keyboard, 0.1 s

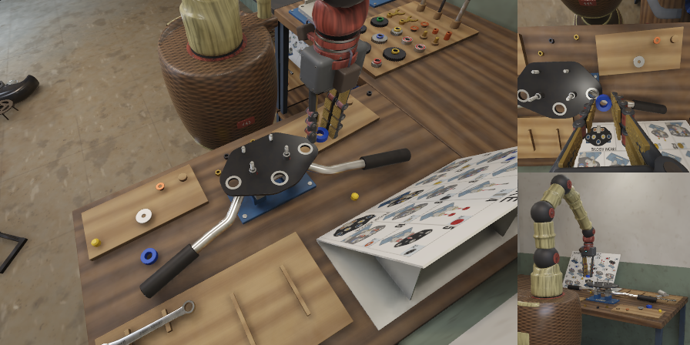R 99 410 389, 0 100 0, 88 0 48, 30. Camera 1422, -6 82 57, 100 7 0

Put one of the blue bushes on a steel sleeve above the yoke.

> a18 r7 s7 x30
